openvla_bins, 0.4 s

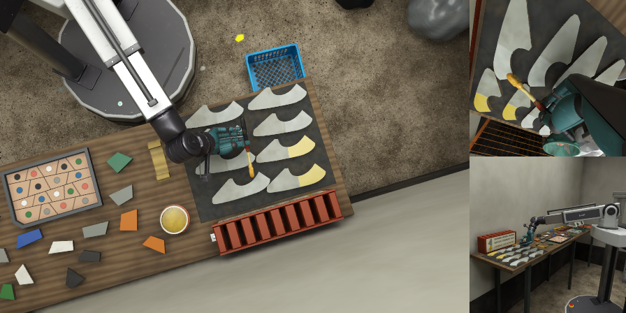R 29 -39 1263, 94 -15 29, -30 -2 95, 6, tips 16 37 122, 21 60 122, 4 56 123, -12 52 119, -28 55 107. Base. Camera 2144, 0 -9 -100

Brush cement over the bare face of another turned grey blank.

62 167 120 130 128 133 0 127 128 129 128 127 128 128 128 128 128 128 128 128 128 128 128 128 128
